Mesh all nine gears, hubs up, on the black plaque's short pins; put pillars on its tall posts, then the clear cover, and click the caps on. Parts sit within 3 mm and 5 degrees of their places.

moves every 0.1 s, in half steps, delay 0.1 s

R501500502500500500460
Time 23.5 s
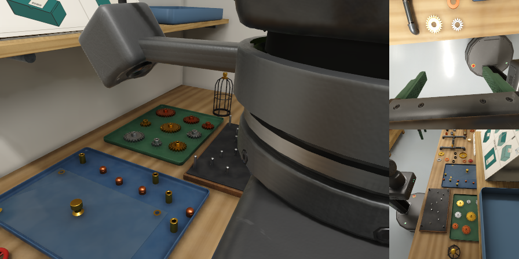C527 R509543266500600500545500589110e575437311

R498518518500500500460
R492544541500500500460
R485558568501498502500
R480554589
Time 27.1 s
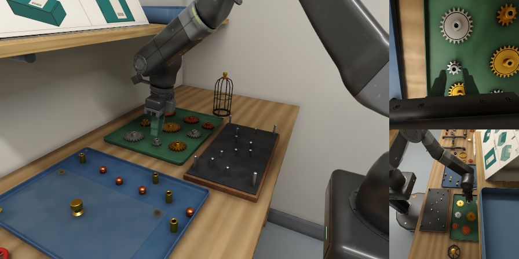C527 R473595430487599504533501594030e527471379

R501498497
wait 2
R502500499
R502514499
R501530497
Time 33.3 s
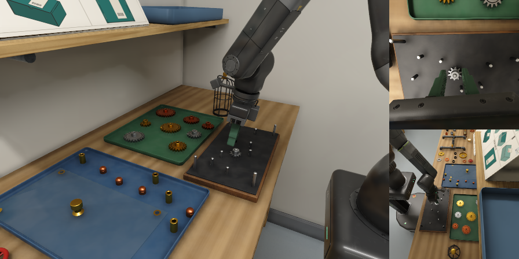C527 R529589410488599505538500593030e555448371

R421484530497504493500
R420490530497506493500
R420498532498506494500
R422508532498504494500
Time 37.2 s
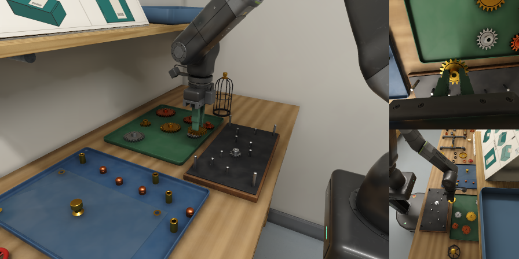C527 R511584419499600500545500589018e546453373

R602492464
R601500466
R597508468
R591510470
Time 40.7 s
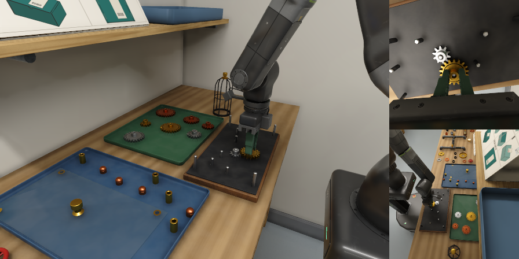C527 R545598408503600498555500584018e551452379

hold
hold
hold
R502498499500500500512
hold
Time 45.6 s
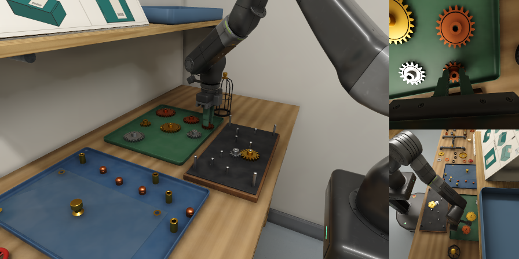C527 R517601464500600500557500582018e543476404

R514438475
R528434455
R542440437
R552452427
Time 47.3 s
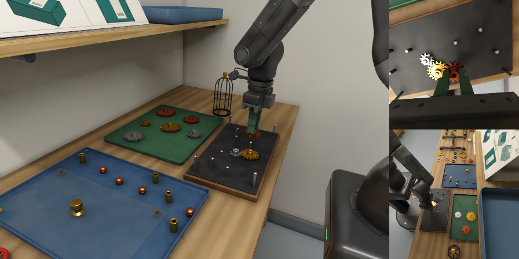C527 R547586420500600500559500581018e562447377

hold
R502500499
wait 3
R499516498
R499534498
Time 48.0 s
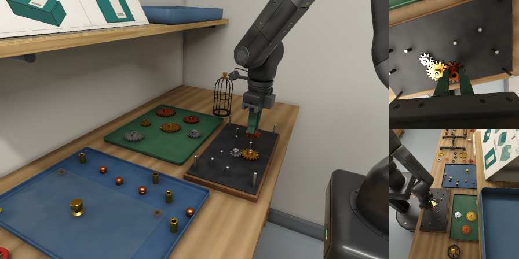C527 R547588420500600500559500581018e561448378

R500538500
R502532499
R501524497
R502522499
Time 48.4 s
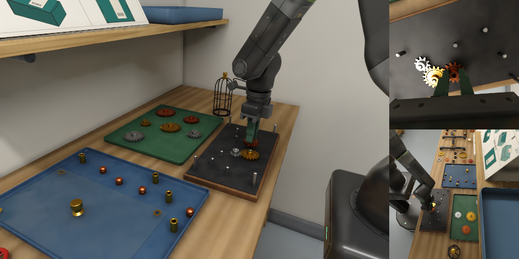C527 R547595420500600500559500581018e557452383

R502518499
R502514499
R502506499
hold
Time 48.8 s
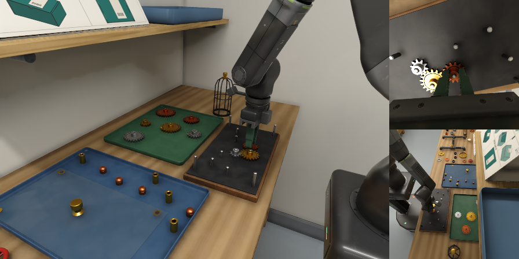C527 R547598420500600500559500581018e555454385

hold
R502500499500500500512
hold
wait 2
R499500498
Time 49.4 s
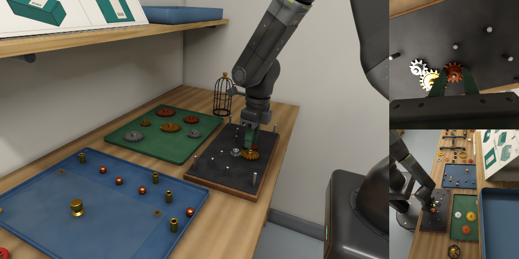C527 R548599420500600500559500581030e555454385

hold
R501488497
R501468497
R499458503
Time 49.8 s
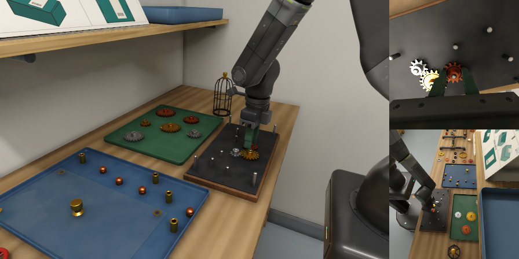C527 R547598420500600500559500581030e555454385

R490460512503500501500
R478468526
R464476541501500504500
R452482561501500504500
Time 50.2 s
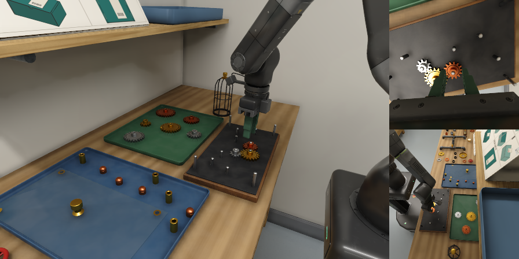C527 R545590423500600501559499581030e559450380

R444486572503498503500
R438488579504498505500
R434490580505500507500
R434496580504500505500
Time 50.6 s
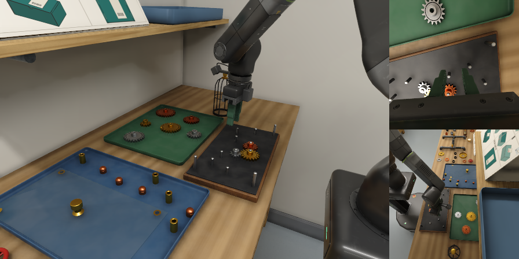C527 R533587438497600503558500581030e556454385

R436502580504498505500
R436506580504498505500
R436512580505498507500
R435520578505498507500
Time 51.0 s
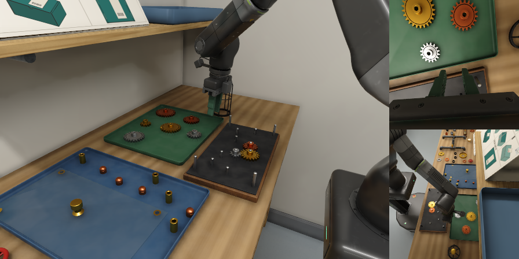C527 R517587459493600505557500582030e548466396

R438524575
R449524564504500505500
R463522548
R476514528
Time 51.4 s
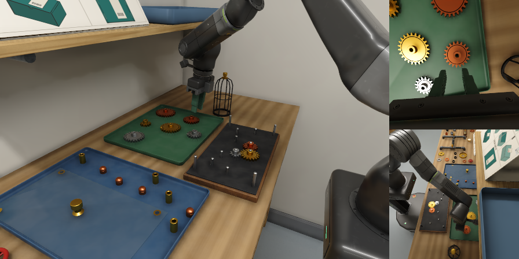C527 R505592473490599507557500582030e543476403

R489506511
R498500501501500502500
hold
hold
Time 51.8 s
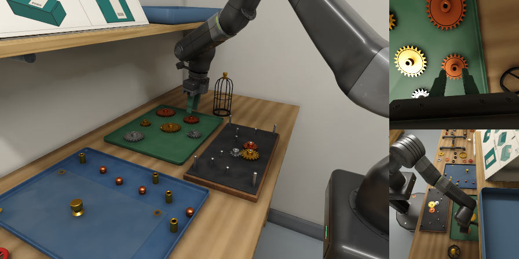C527 R502595477489599508557500582030e541480405

hold
hold
R500496496
hold
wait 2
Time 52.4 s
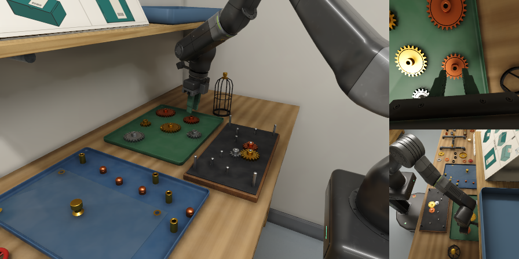C527 R502595477488599508557500582030e541480405

R500520500
R498538501
R496540501
R497526499
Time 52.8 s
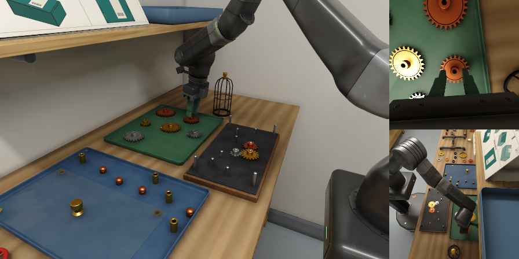C527 R502600477489599507557500582030e540483407

R499514498
R499506498
hold
hold
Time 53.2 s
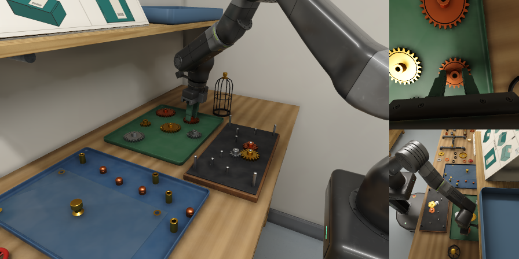C527 R501603477488599508557500582030e539486408

R502498499500500500470
hold
R501498497
hold
hold
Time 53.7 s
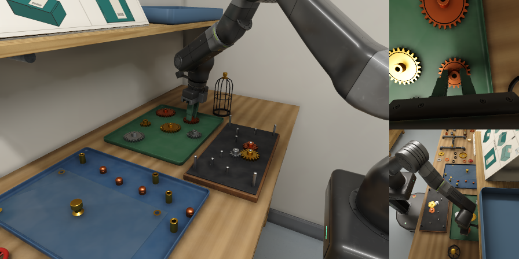C527 R501603477489599507557500582018e539486408

hold
R499496498
R499480498
R501464497
R506452487503498501500
R509452473500496500500
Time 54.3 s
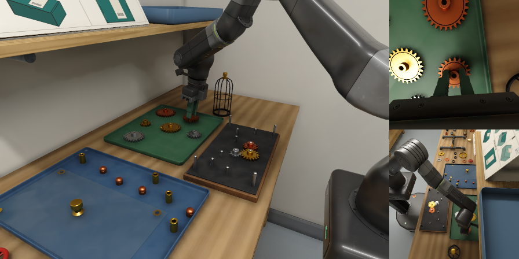C527 R501599477488599508557500582018e540482406

R514452452500494500500
R519456431500492500500
R526458411500488500500
R530464399500486500500
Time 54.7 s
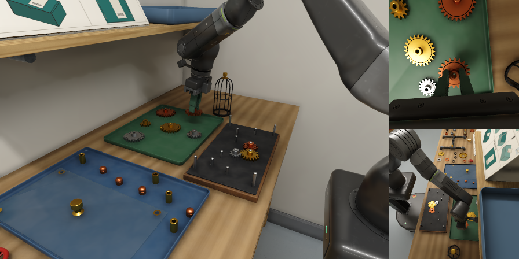C527 R504590468488599508553500585018e543472399

R533472395500486500500
R532480394499486498500
R532488394499486498500
R531496394500486500500
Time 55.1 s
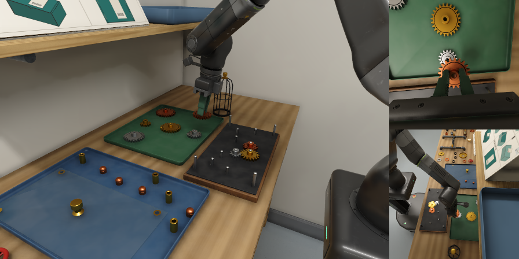C527 R512584443487599506543500590018e550456383

R531500396498488501500
R531502396498488501500
R530504399500486500500
R528506406500488500500
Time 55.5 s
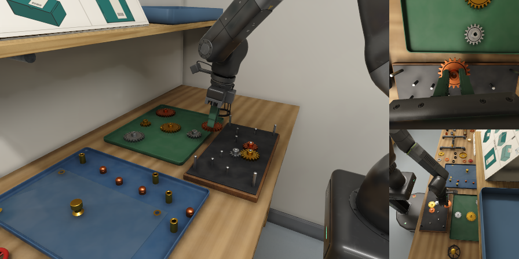C527 R517585423486599505535500594018e553450375

R523506425499490498500
R518504446499492498500
R511502472
hold
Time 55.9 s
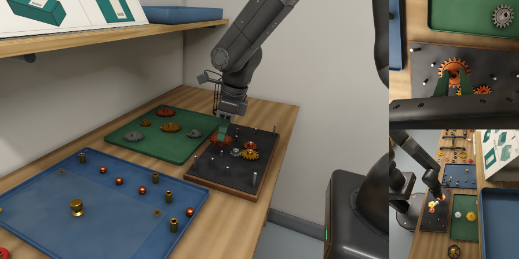C527 R523586406487599504527500596018e554446366

hold
R500498500
hold
hold
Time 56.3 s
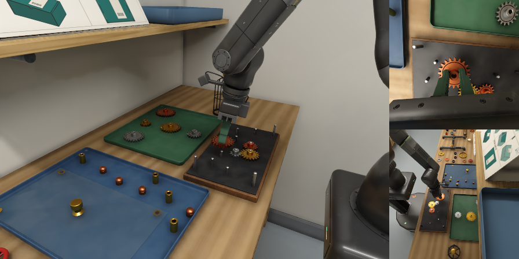C527 R523586406487599504527500596018e554446366

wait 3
R502518499
R502538499
R502540499
R501530497
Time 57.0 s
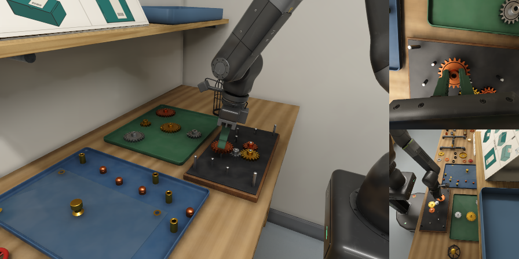C527 R523592406487599504527500596018e551449369

R501524497
R502522499
R502516499
R502512499
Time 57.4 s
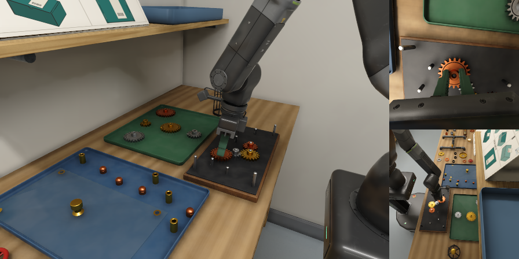C527 R523598406487599504527500596018e545453373

R501506497
hold
hold
R502502499498500501512
hold
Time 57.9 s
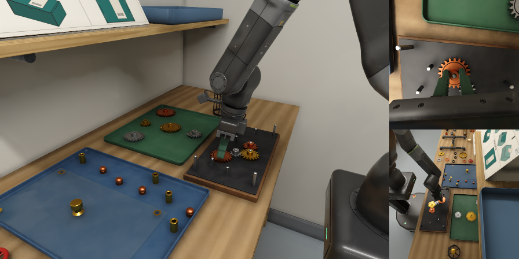C527 R523599406487599504527500596018e545454373

hold
hold
R502498499
R502478499
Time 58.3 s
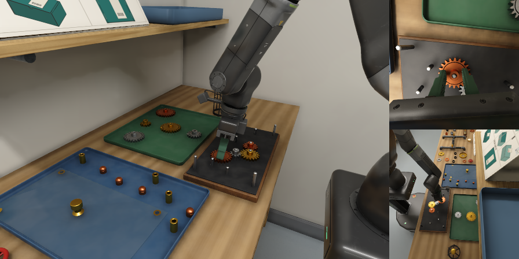C527 R523599405487599503527501596030e545454373

R500458500
R491452504501502502500
R478460508501506502500
R456470519501508504500
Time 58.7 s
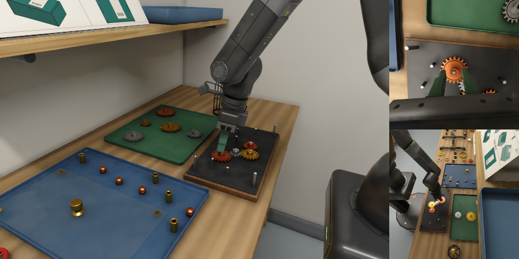C527 R522592406486599503528501596030e550450370

R436478529502512506500
R419488539503516507500
R406494544503518507500
R402500546505518509500
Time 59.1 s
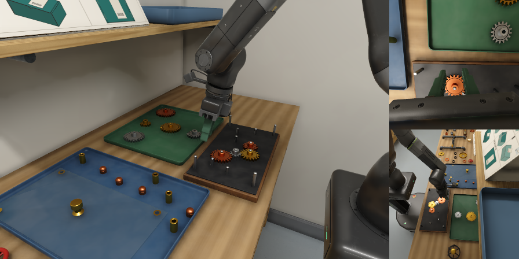C527 R506587414483598507538501593030e545452370

R402504546505518509500
R403510548504520509500
R403514548505520509500
R402514546505518509500
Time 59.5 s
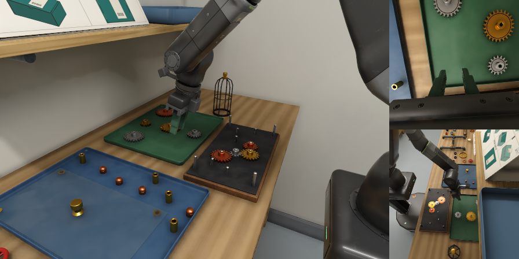C527 R487588423479597511549500587030e537459373

R402514546505518509500
R406516546505518509500
R413514541505518509500
R432510534505514507500
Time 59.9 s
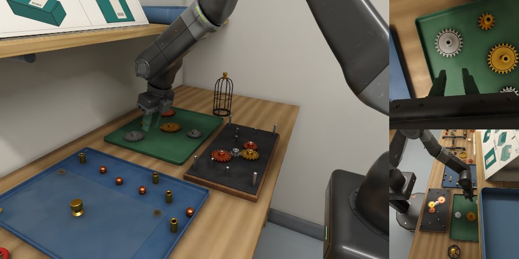C527 R465592433476595518561500579030e526470376

R453508524504508505500
R476504511503504503500
hold
hold
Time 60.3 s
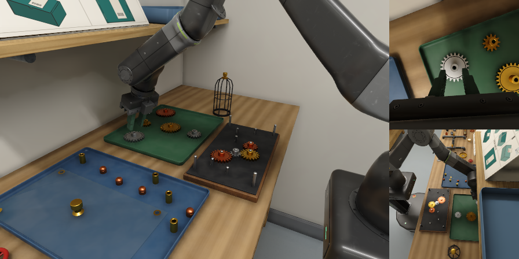C527 R454595439474594522567500575030e520478378

R502498499
R500502500
R497516503
R495530508
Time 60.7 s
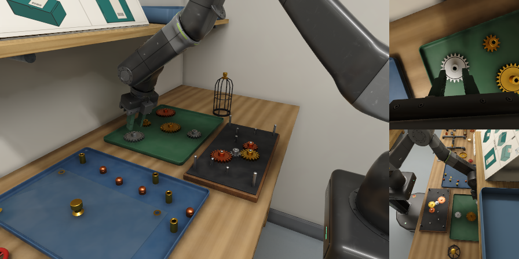C527 R454595439474594523567500575030e520478378

R495534508
R496524506
R497514503
R498506501
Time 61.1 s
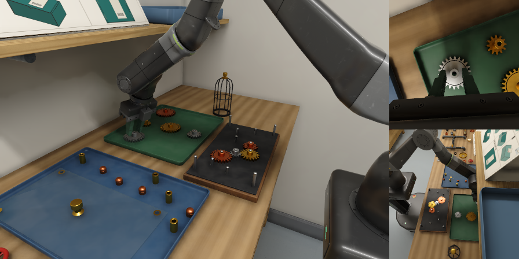C527 R452601440474594523567500575030e517484381

hold
hold
R502498499500500500470
hold
hold
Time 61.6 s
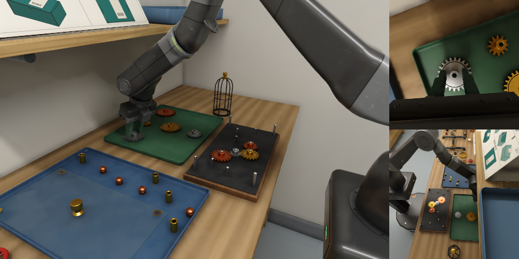C527 R452602441474594523567500575030e517484381

hold
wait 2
R502496499
R502482499
R504466499
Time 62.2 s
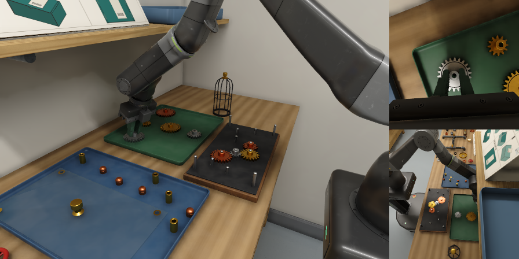C527 R452602441474594523567500575018e517483380

R514460497500498500500
R526462495500496500500
R547464493500492500500
R567466492500488500500
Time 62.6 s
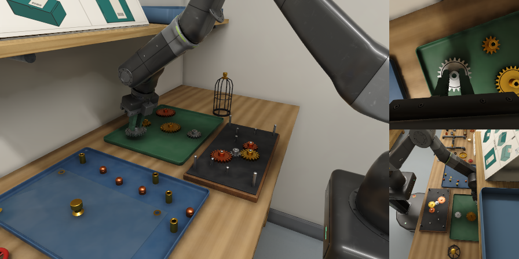C527 R455595440474594522566500576018e521478379

R589470488500484500500
R601472485500482500500
R606474486500482500500
R608476485500482500500
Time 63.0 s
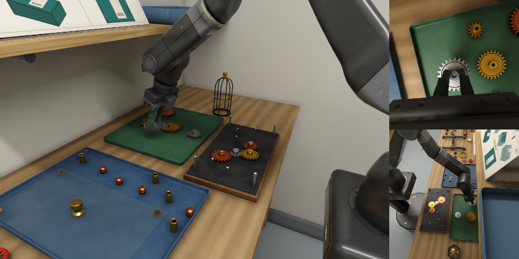C527 R473589438471594519557500582018e532466379

R608480485500480500500
R606482486501480497500
R606488486501482497500
R607492483500482500500
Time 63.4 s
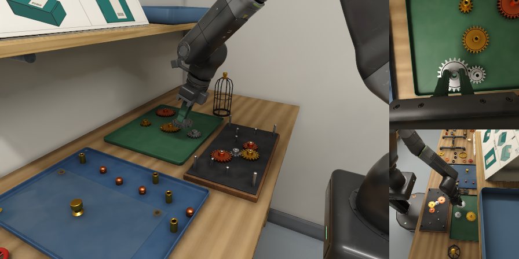C527 R499584435469594515542500591018e549454379

R607496483500480500500
R606500486499480498500
R601502485499482498500
R595504485500482500500
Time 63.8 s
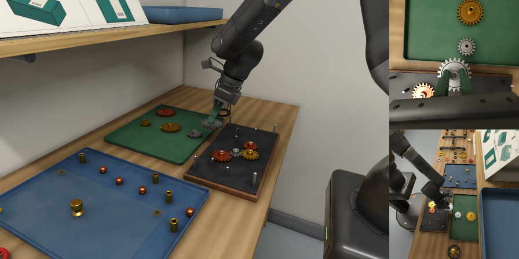C527 R519584432467594511531500595018e558450380

R577504488500486500500
R555504492500490500500
R528502494
hold
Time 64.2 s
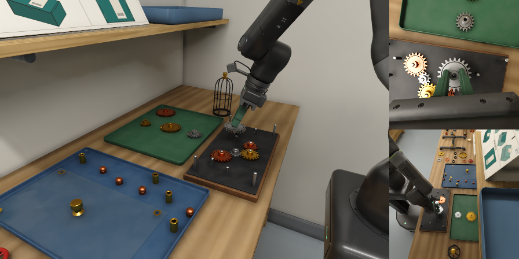C527 R536585430466594507521500598018e567448382

hold
hold
R501514497
R501532497
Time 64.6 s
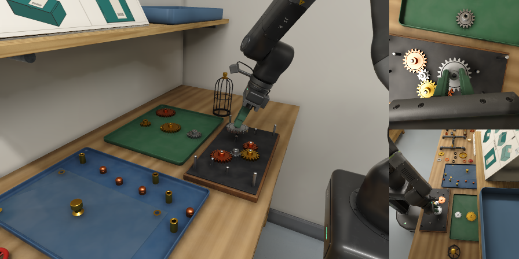C527 R537586429466594507520500598018e567448383

R499536498
R500528500
R501524497
R501522497
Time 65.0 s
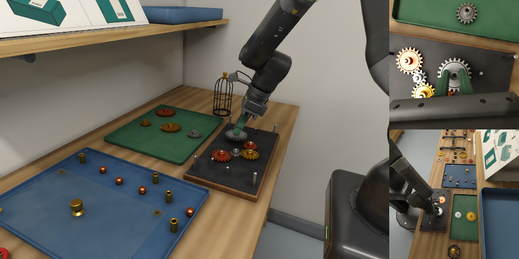C527 R537593429466594507520500598018e564452388

R501518497
R501512497
hold
R502500499
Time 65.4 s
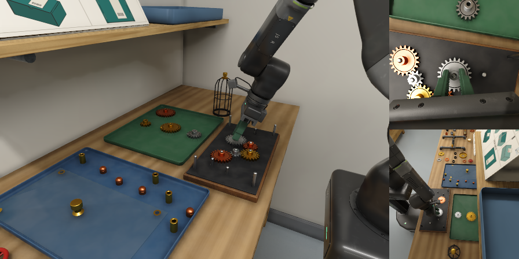C527 R537597429466594507520500598018e562455391

hold
hold
R499500498500500500512
hold
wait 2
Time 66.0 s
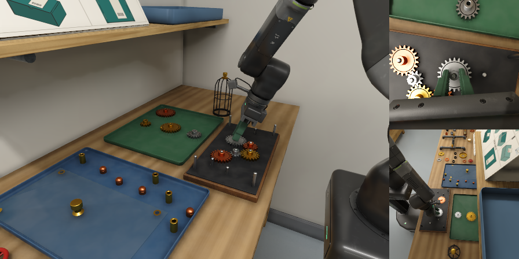C527 R537598429466594507520500598024e562455392

R501488497
R501468497
R491456504499502496500
R471458515498506490500
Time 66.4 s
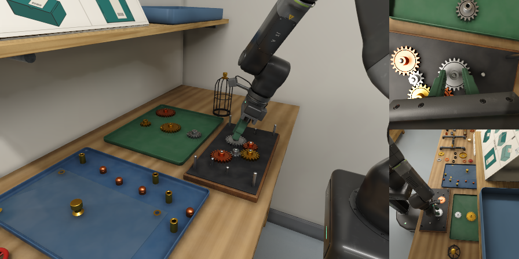C527 R537595429466594507520500598030e564453389

R452468525497510486500
R437474532495514482500
R430482535494518479500
R426492537493520477500
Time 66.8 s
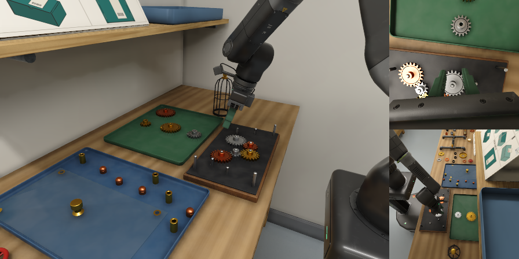C527 R525587436478597506528501596030e556453384

R426506537494518479500
R429520538492518479500
R439532532494516483500
R455538521495512487500
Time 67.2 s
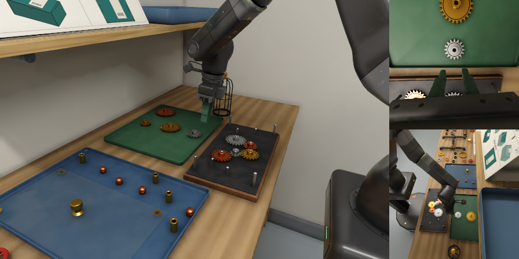C527 R509589444495600502541500591030e542464389

R473530512497506493500
R489514504
hold
R501498497
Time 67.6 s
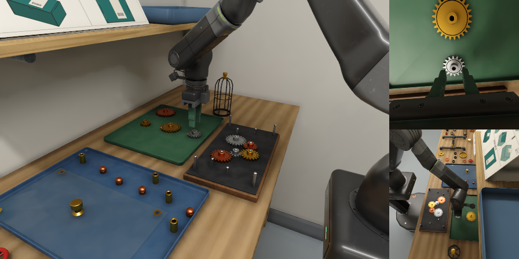C527 R504595447501600500545500589030e538470392

hold
R501508497
R501526497
R501534497
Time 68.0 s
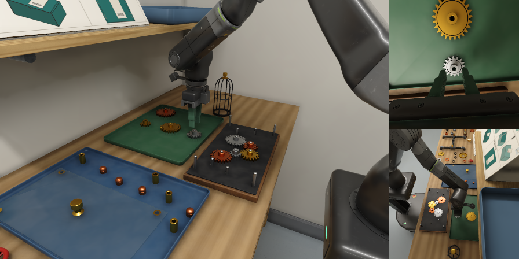C527 R504596447500600500545500589030e538470392

R501530497
R502520499
R502512499
hold
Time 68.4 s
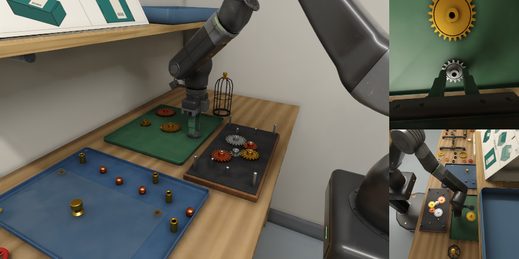C527 R504602447500600500545500589030e536474394

hold
R501498497500502500470
hold
hold
